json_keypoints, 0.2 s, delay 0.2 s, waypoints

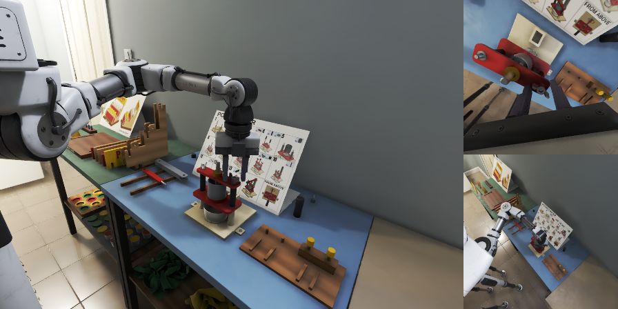R 555 -258 173, 0 0 -100, 50 -87 0, 38. Base. Camera 66 -458 456, 85 37 -38, 42 -91 6
{"arm": {"points": [555.0, -258.3, 292.5, 540.7, -232.9, 172.6, 569.8, -283.1, 172.5]}, "base": [0.0, 0.0, 0.000]}

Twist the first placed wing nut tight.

{"arm": {"points": [553.0, -259.3, 290.5, 548.4, -250.1, 170.6, 558.4, -267.5, 170.5]}, "base": [0.3, -0.5, 0.000]}
